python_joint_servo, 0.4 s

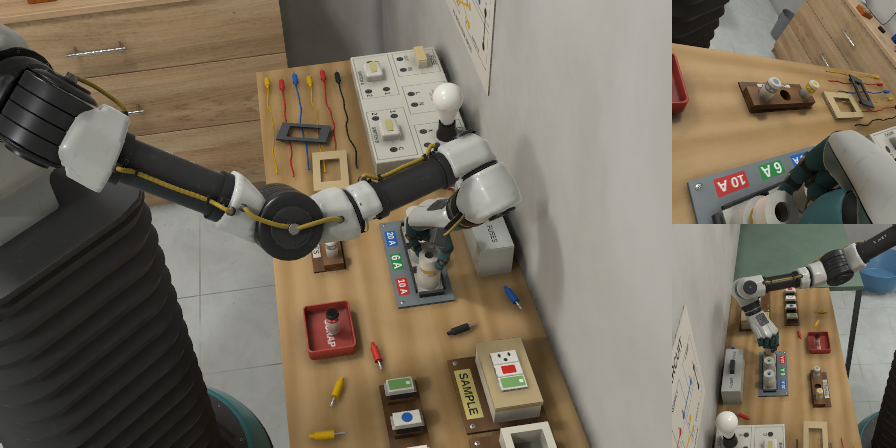R joints 36 36 52 64 -104 -104, 443 -447 74, 0 0 -100, 2 100 0, 17, tips 17 24 124, 15 67 125, 7 45 63, -10 43 55, -22 42 50. Torso joints 423. Base. Camera -320 -1013 1093, 50 51 -70, 66 -74 -7
arm.servo_j([0.630, 0.631, 0.910, 1.120, -1.822, -1.822])
arm.gripper.move(0.017)
arm.move_thumb(0.017, 0.024, 0.124)
arm.move_index(0.015, 0.067, 0.125)
arm.move_middle(0.007, 0.045, 0.063)
arm.move_ring(-0.010, 0.043, 0.055)
arm.move_little(-0.022, 0.042, 0.050)
torso.move(0.423)
base.move(0.000, 0.000, 0.000)

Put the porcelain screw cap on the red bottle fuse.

arm.servo_j([0.627, 0.632, 0.905, 1.121, -1.812, -1.817])
arm.gripper.move(0.002)
arm.move_thumb(0.017, 0.042, 0.119)
arm.move_index(0.017, 0.051, 0.120)
arm.move_middle(0.007, 0.044, 0.063)
